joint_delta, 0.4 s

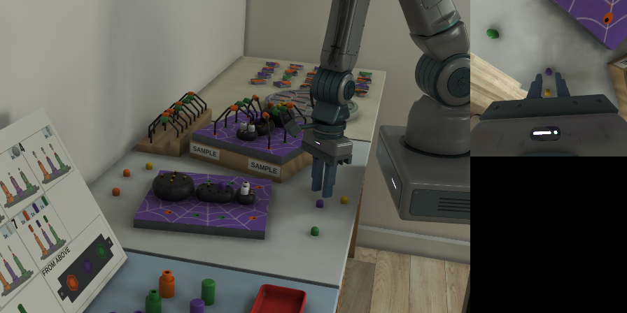R joints -14 24 13 146 -28 11 20, 319 128 842, 0 0 -100, 56 -83 0, 26. Torso joints 521. Base. Camera 465 1450 1419, 3 -93 -36, -100 -5 5

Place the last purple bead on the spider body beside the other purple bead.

R467526463498486471517500 B500500500
